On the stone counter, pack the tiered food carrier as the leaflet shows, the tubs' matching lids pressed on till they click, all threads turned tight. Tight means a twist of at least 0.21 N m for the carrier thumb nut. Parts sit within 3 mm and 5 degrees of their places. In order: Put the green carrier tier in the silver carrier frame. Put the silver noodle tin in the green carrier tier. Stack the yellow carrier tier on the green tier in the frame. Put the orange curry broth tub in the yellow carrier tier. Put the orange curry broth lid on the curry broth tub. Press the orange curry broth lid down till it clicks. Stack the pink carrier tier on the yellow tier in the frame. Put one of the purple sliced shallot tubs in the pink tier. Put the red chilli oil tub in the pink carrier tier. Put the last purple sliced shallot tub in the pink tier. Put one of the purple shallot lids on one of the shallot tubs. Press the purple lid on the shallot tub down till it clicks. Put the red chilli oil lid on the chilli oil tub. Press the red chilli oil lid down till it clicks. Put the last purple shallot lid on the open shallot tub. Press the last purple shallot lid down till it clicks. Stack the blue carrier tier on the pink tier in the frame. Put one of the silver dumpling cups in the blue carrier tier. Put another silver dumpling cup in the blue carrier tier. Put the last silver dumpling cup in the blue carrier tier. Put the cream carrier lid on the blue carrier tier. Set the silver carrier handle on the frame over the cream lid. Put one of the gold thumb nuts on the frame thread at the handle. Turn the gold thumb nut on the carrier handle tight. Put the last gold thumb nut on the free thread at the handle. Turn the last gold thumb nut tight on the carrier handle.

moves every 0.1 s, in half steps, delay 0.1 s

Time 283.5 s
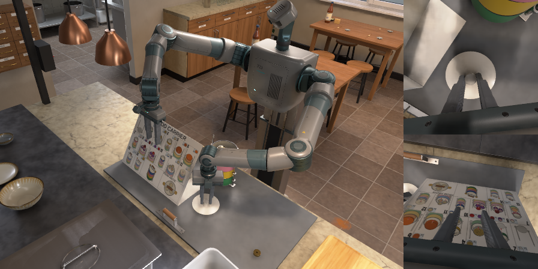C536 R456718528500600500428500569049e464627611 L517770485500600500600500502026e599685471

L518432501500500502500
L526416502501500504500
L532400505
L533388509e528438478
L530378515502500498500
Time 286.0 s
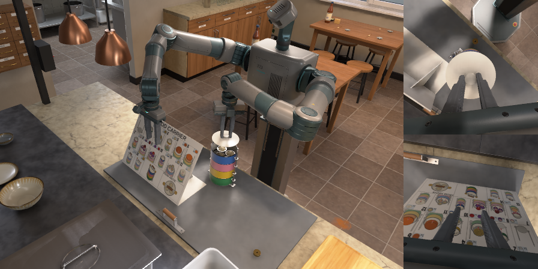C536 R456718528500600500428500569049e464627611 L537710530500600500599500511026e596649470

L502510498
L503522496502500502500
L503538496
L502546498
L502550500
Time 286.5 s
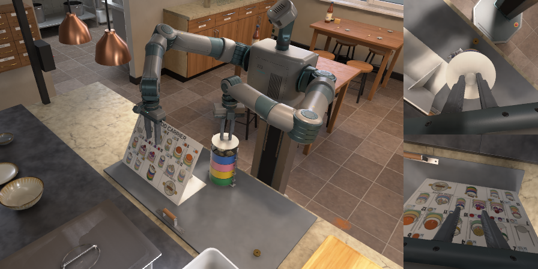C536 R456718528500600500428500569049e464627611 L537714529499600501599500511026e597651469

L502546502
L502538502
L502530500
L502518500
L504510501500500500513
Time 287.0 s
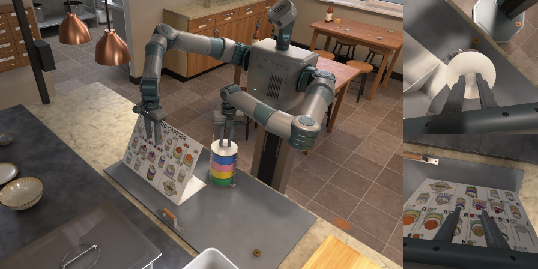C536 R456718528500600500428500569049e464627611 L537723529499600501599501511026e597658469

hold
hold
L502498500
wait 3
R485498518 L502472500
R467498533 L499448496500498500500
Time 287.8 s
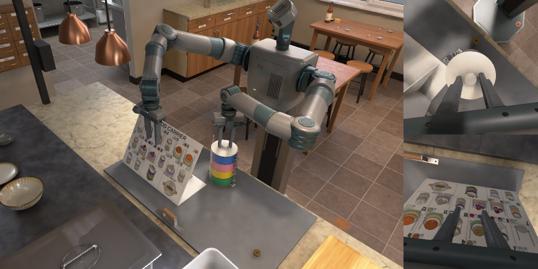C536 R456718528500600500428500569049e464627611 L537724529500600501599500511039e597659469

R448496551 L486440472500492502500
R445496554 L472452443499486504500
R455496546 L457478411499480506500
R472498528500500502500 L448500389499476508500e528502488
R488498512 L445518384497476508500
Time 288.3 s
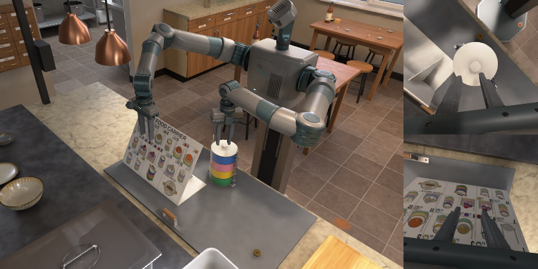C536 R447718537501600500428501569049e461628618 L533715522498600500598502517039e600654468

L444528386497476508500
L445534393497476508500
L441540394495476507497
L435548391495474509500
R502498502 L430552386495474509497
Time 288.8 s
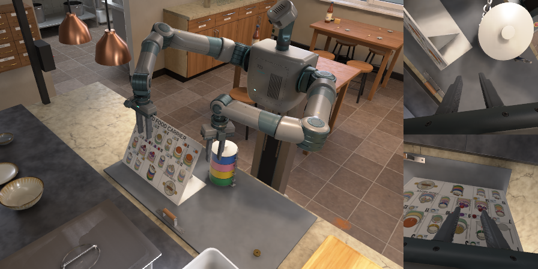C536 R445718538500600500428500569049e460628620 L521721499494600499594506534037e604657466

L426560388495472509500
L424562389495474509500
L418568397493472509500
L416572402493472509500
L410578414493472509500
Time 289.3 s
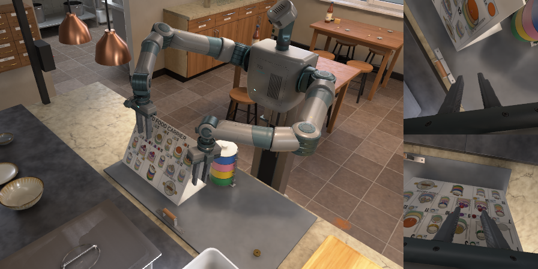C536 R445718538500600500428500569049e460628620 L506733475489599495585512551034e598664469

L404582427493474509500
L402582453491474509500
L408578478491476507500
L425564501493480505500
L447546514495486505500
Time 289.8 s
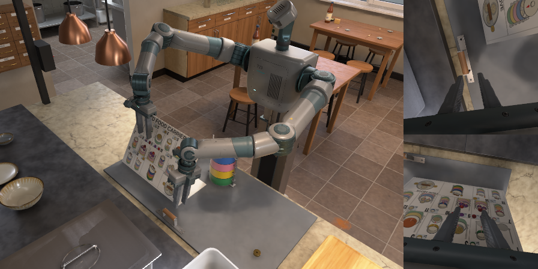C536 R445718538500600500428500569049e460628620 L486749461487598488573518566034e580673481

L469526516
hold
hold
hold
hold
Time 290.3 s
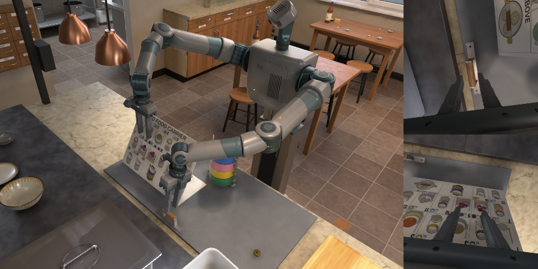C536 R445718538500600500428500569049e460628620 L479756463486598486569520570034e573677488

hold
L502516500
L500534498
L499548496
L497548495
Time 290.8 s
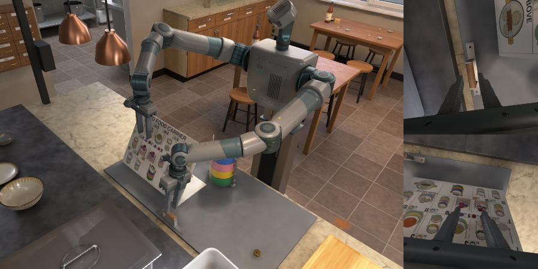C536 R445718538500600500428500569049e460628620 L479758463485598486569521569034e572678489

L499540496
L499528496
L502516498
hold
L504500501
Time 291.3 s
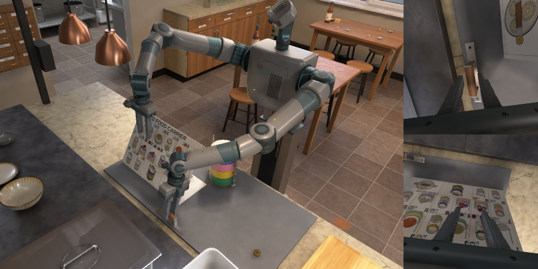C536 R445718538500600500428500569049e460628620 L477766462486598486569520570034e569683493

hold
L504498501498500500478
hold
hold
hold
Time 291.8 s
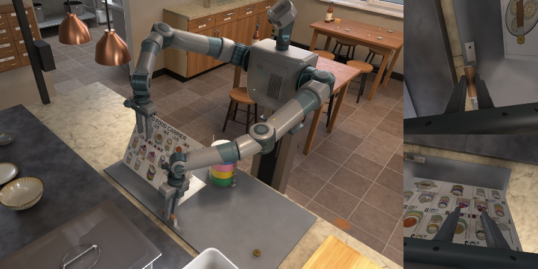C536 R445718538500600500428500569049e460628620 L477767462486598485569521569019e569683493

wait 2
L504496503500500500490
L504492503
L506468503
L507436505
L516400513
L525378522
